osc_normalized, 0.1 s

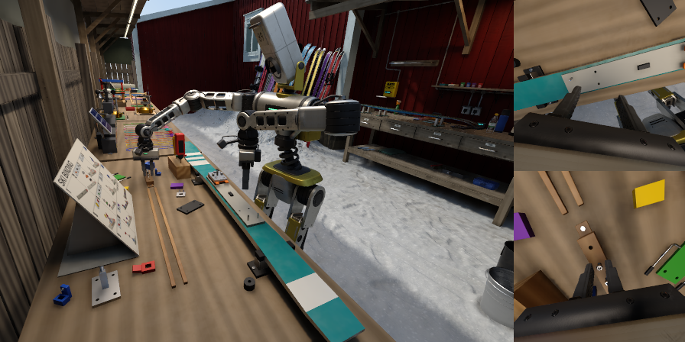R 478 -469 42, 0 0 -100, 90 -44 0, 21. L 351 113 176, 1 0 -100, -68 -74 0, 65. Base. Camera 862 703 515, -64 -68 -36, -74 67 6

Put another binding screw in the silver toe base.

[0.001, 0.002, -0.002, 0.000, 0.000, 0.000, 0.99, 0.000, 0.000, 0.000, 0.000, 0.000, 0.000, -0.18, 0.000, 0.000, 0.000]
